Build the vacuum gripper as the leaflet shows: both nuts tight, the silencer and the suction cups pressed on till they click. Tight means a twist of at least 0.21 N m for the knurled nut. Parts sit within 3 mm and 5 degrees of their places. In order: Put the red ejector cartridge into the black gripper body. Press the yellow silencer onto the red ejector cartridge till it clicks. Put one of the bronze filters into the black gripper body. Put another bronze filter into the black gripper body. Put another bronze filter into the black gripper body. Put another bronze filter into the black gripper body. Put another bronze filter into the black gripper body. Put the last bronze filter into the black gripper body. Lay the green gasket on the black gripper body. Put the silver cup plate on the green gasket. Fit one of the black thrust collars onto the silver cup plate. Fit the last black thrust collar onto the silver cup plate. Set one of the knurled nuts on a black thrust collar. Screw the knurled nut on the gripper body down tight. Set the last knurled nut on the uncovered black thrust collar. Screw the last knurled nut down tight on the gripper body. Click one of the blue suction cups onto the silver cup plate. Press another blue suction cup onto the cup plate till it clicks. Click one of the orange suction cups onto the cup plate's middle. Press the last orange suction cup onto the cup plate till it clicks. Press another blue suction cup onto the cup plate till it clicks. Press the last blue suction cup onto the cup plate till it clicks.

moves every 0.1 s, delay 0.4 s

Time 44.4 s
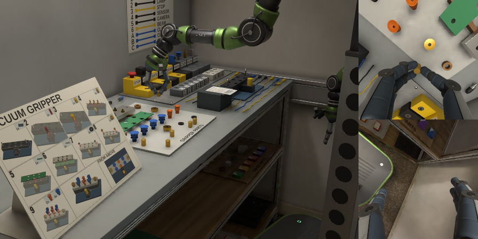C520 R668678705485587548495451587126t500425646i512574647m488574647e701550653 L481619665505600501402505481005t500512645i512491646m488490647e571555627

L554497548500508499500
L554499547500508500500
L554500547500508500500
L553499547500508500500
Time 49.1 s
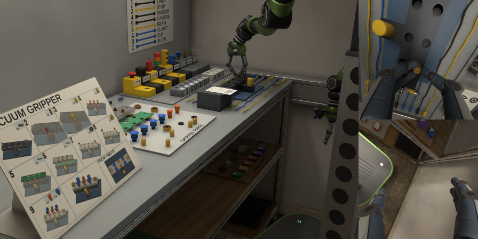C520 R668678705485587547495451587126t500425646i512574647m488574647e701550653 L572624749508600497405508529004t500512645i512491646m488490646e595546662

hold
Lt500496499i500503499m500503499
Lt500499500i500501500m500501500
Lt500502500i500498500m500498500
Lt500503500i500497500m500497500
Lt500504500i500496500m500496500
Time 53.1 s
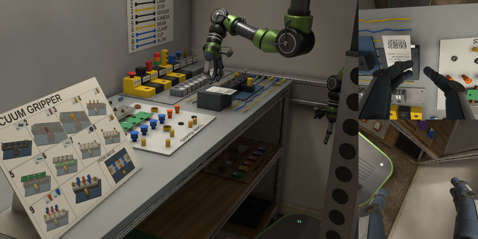C520 R668678705485587548495451587126t500425646i512574647m488574647e701550653 L535609660504600506445507417020t500519646i512482647m488482647e602561610

L479502450499477500500
L481505456498477500500
L483510462498477501500
L487514469498476500500
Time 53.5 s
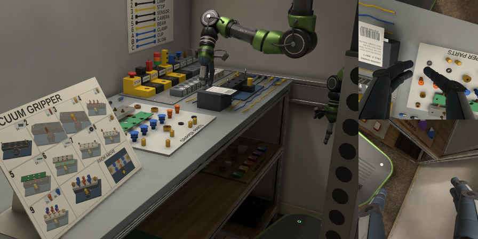C520 R668678705485587548495451587126t500425646i512574647m488574647e701550653 L527609640502600507470507405020t500519646i512482647m488482647e605561609

L490517476499476500500
L492524481499479500500
L494534484500485501500
L496539488500491500500
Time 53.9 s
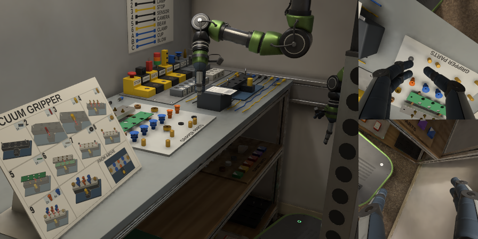C520 R668678705485587548495451587126t500425646i512574647m488574647e701550653 L521611626501600506496506400020t500519646i512482647m488482647e603561610

L497538492
L499528496
L500516499
L501506500
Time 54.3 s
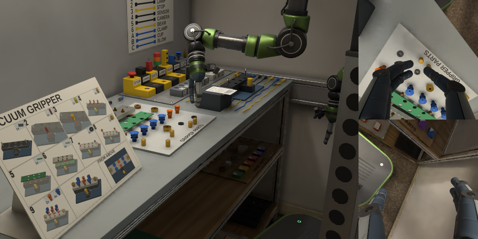C520 R668678705485587548495451587126t500425646i512574647m488574647e701550653 L519618620500600506517506402020t500519646i512482647m488482647e599561612

hold
hold
hold
hold
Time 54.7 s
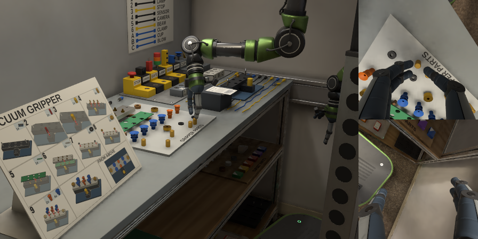C520 R668678705485587548495451587126t500425646i512574647m488574647e701550653 L518629618500600506521506402020t500519646i512482647m488482647e597561612

hold
hold
hold
L501500501
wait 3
L501504500
L501509499
L501512499
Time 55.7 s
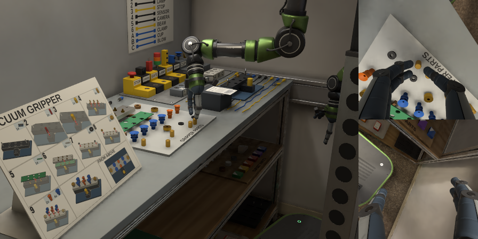C520 R668678705485587548495451587126t500425646i512574647m488574647e701550653 L518629618499600506521506402020t500519646i512482647m488482647e598561612

L501512499
L501509500
L501506500
hold
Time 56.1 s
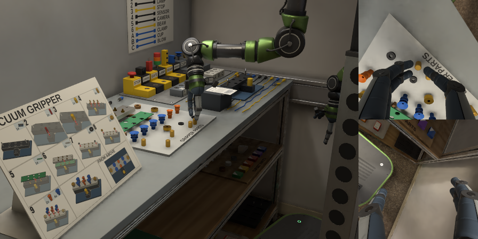C520 R668678705485587548495451587126t500425646i512574647m488574647e701550653 L518631618499600506521506402020t500519646i512482647m488482647e597561612

hold
hold
Lt500494500i500506500m500506500
hold
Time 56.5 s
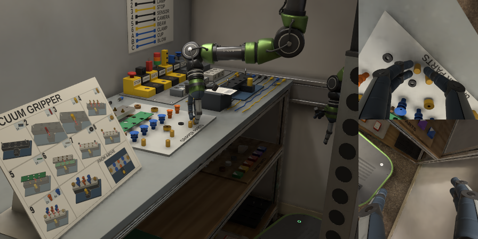C520 R668678705485587548495451587126t500425646i512574647m488574647e701550653 L518634618499600506521506402020t500519646i512482647m488482647e597561612

hold
Lt500494500i500506500m500506500
Lt500494500i500506500m500506500
Lt500499500i500506500m500501500
Lt500497499i500502499m500503499
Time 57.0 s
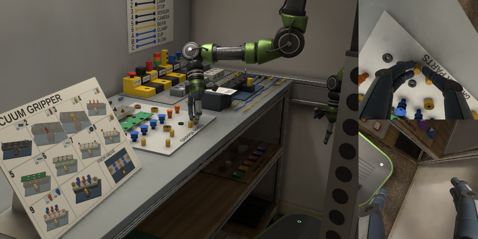C520 R668678705485587548495451587126t500425646i512574647m488574647e701550653 L518634618499600506521506402013t500516646i512485647m488485647e597561612

Lt500494497i500503498m500506497
Lt500490496i500504498m500508497
Lt500492496
Lt500493497
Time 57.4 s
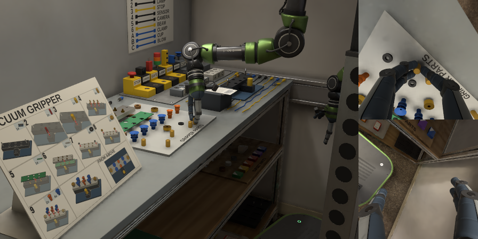C520 R668678705485587548495451587126t500425646i512574647m488574647e701550653 L518634618499600506521506402006t500513647i512491648m488487648e597561612

hold
L500498500i500504498m500508497
L500487500t500493497
L500473500500501501500
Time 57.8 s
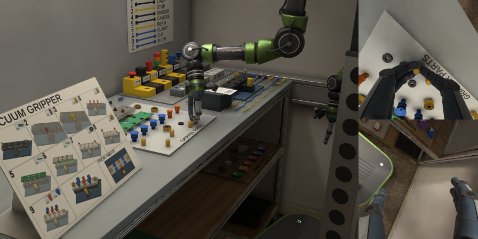C520 R668678705485587548495451587126t500425646i512574647m488574647e701550653 L518634618499600506521506402004t500511646i512491647m488488647e597561612

L502459501500507501500
L503451504500515500500
L507448512500521500500t500492497m500509496
L511450520500524500500t500491497i500505498m500510496
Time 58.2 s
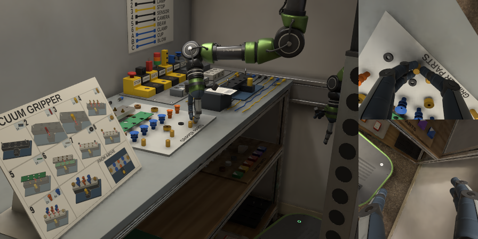C520 R668678705485587548495451587126t500425646i512574647m488574647e701550653 L518632618499600506521506402004t500511645i512492646m488488647e597561612

L516460531500525500500
L520470540500525499500
L525482548500525499500
L528490554500525500500
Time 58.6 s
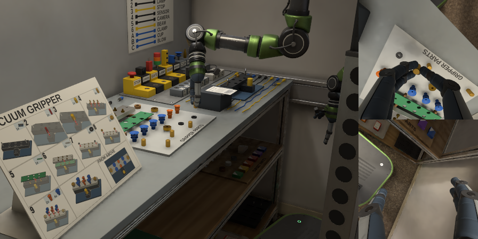C520 R668678705485587548495451587126t500425646i512574647m488574647e701550653 L519616620500600506504506400004t500511645i512492646m488488647e601561611

L530495558500525500500
L531498560500525500500
L531500561501525499500
L531500562501525499500
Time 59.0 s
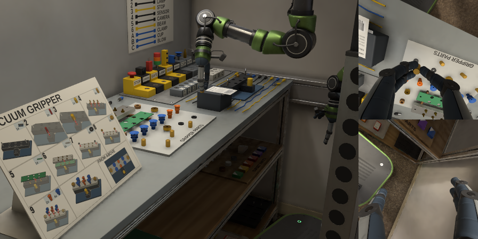C520 R668678705485587548495451587126t500425646i512574647m488574647e701550653 L524607631501600505479505402004t500511646i512492646m488488647e605561609

L532501562501524499500
L533500563501524499500
L533500564501523499500
L533500564501523499500
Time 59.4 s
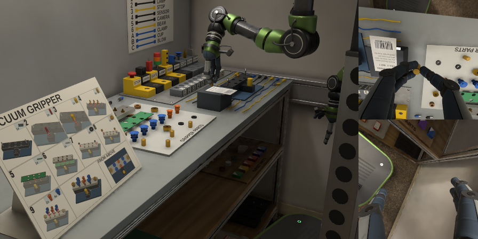C520 R668678705485587548495451587126t500425646i512574647m488574647e701550653 L535606653503600504449505414004t500511646i512492646m488488647e605561607

L532500565501520499500
L533500564501518499500
L533500565501516500500
L533500564501514500500
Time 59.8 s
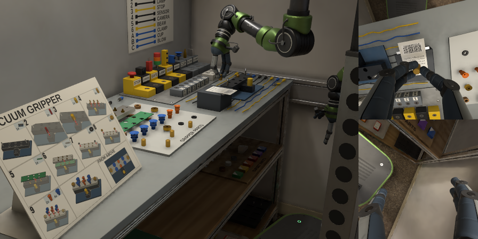C520 R668678705485587548495451587126t500425646i512574647m488574647e701550653 L546606674504600503427505431004t500511646i512492646m488488647e601561611

L533500564501513500500
L532499564501512499500
L533499564501512499500
L533499563501512499500
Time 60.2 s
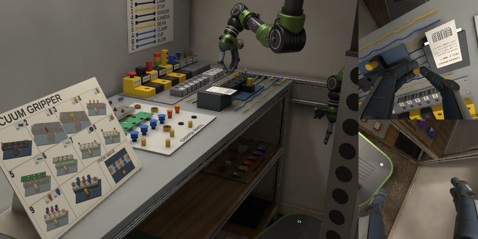C520 R668678705485587548495451587126t500425646i512574647m488574647e701550653 L556606696505600502415505448004t500511646i512492646m488488647e597560621

L533502563501511499500
L532506561501511500500
L529519555500509500500
L525531547500506500500
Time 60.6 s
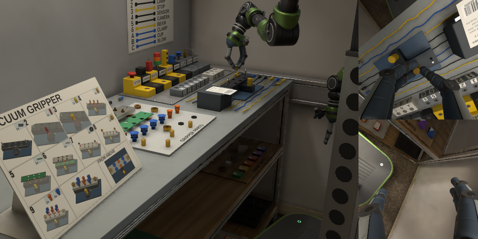C520 R668678705485587547495451587126t500425646i512574647m488574647e701550653 L567606718505600501408505461004t500511646i512492646m488488647e596557637

L517537531
L509534516
L503523504
hold
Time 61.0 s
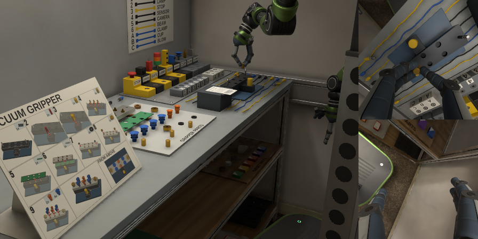C520 R668678705485587547495451587126t500425646i512574647m488574647e701550653 L577610738505600500404505472004t500511646i512492646m488488647e597550655

hold
L500500498501500500500
hold
hold
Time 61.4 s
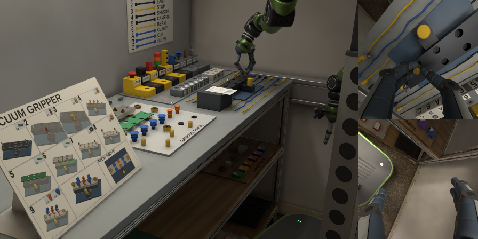C520 R668678705485587547495451587126t500425646i512574647m488574647e701550653 L580620744506600500404505474004t500511646i512492646m488488647e598544665

hold
hold
hold
hold
hold
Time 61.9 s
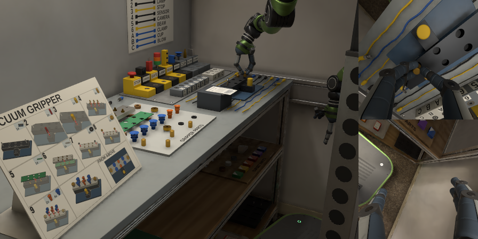C520 R668678705485587547495451587126t500425646i512574647m488574647e701550653 L580621744506600501404506474004t500511646i512492646m488488647e598544664

hold
hold
L499499498
hold
hold
L500499499
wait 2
L501499499501501499500
L500500498503501499500
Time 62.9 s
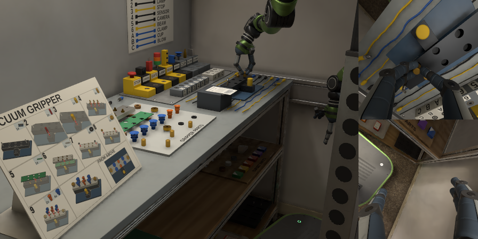C520 R668678705485587547495451587126t500425646i512574647m488574647e701550653 L580621744506600501404506474004t500511646i512492646m488488647e598545664

L500501497504500499500
L499503497503500499500i500504499m500511496
L500503498502500499500
L500505498
L500505499
L500505499
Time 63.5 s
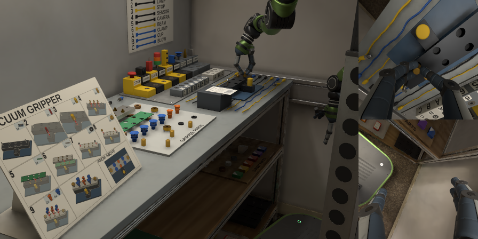C520 R668678705485587547495451587126t500425646i512574647m488574647e701550653 L580621744507600504404507474004t500511646i512492646m488488647e598546663

L500504499
L500505499
hold
hold
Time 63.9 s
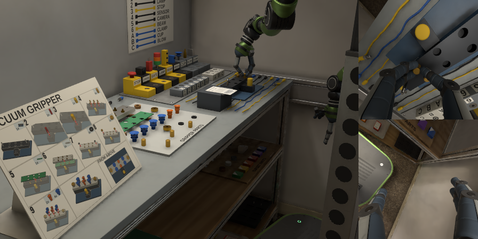C520 R668678705485587547495451587126t500425646i512574647m488574647e701550653 L580623744508600505404508475004t500511646i512492647m488488647e598546662

hold
L501500499
hold
hold
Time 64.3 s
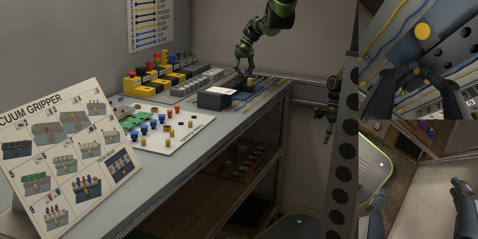C520 R668678705485587547495451587126t500425646i512574647m488574647e701550653 L580625744508600505404508474004t500511646i512492647m488488647e598546662

Lt500494498i500503499m500508497
Lt500498499i500501500m500503499
Lt500501500i500499500m500499500
Lt500502500i500498500m500498500
Lt500504500i500496500m500497500
Lt500505500i500495500m500496500
Lt500507500i500493500m500496499
Lt500506500m500498499
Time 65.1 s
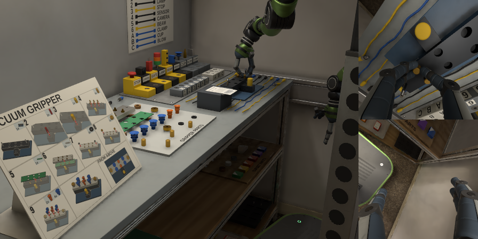C520 R668678705485587547495451587126t500425646i512574647m488574647e701550653 L580625744507600505404508475005t500511646i512491647m488487648e598546662

Lt500506500i500497499m500500499
Lt500504501i500499500
Lm500501500
hold
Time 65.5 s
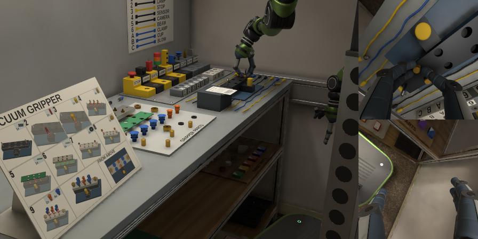C520 R668678705485587547495451587126t500425646i512574647m488574647e701550653 L580625744507600505404508475011t500514645i512487647m488484648e598546662

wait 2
L499498498t500501501
L499488498
L499475497500499500500t500503501i500498500m500498500
L495462488500496500500t500501500
L489457476500493500500t500500499
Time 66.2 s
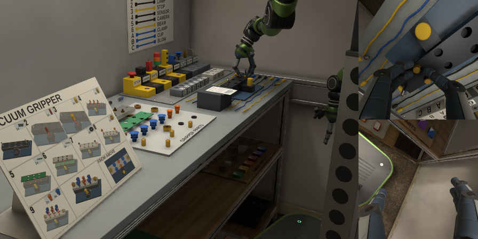C520 R668678705485587547495451587126t500425646i512574647m488574647e701550653 L580625744507600505404508474018t500519645i512483647m488483647e598546662

L480465460500491500500t500499499
L474477448500490500500
L470489439499489500500t500499500
L469495436499489500500
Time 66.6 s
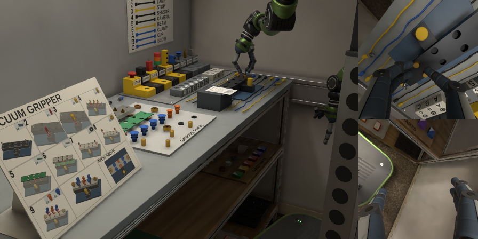C520 R668678705485587547495451587126t500425646i512574647m488574647e701550653 L579616742507600505404508472022t500521646i512482647m488482647e598547660

L468499436499489500500
L469500437499489500500
L469500437499489501500
L469500437499489501500
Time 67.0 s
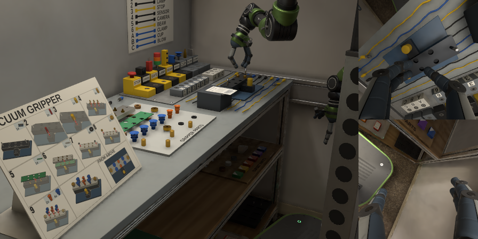C520 R668678705485587547495451587126t500425646i512574647m488574647e701550653 L571609726507600506408508461021t500520645i512481647m488481647e596554646

L469500437499488501500
L469500437499487500500
L469500437498487500500
L469500437498486500500
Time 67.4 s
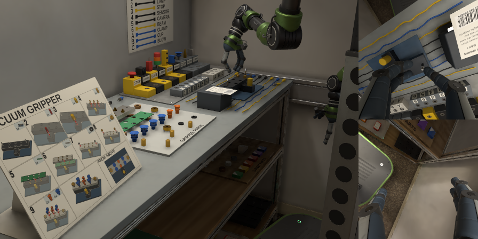C520 R668678705485587547495451587126t500425646i512574647m488574647e701550653 L560609705506600506414508450021t500519645i512481647m488481647e596559629

L469500438499486501500
L469500438499486501500
L469500438499486501500
L469500437498485500500
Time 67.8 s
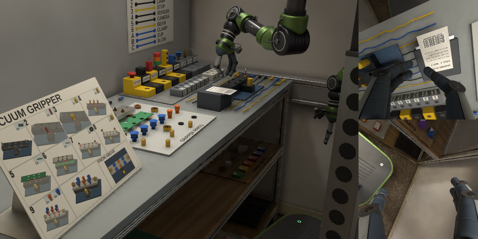C520 R668678705485587547495451587126t500425646i512574647m488574647e701550653 L550609683505600506422508438021t500519645i512481647m488481647e599561616

L468500438499485501500
L468500438498485501500
L468500438499486501500
L469500438498486500500
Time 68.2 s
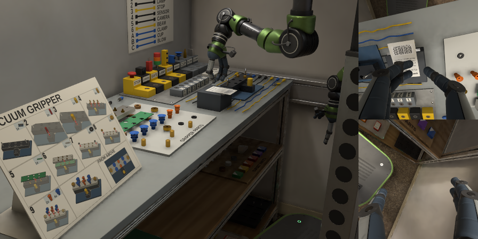C520 R668678705485587547495451587126t500425646i512574647m488574647e701550653 L541609665504600506432508427021t500519645i512481647m488481647e604561608

L469500437498486500500
L469501438498485500500
L469509440499485501500
L471519444499486501500
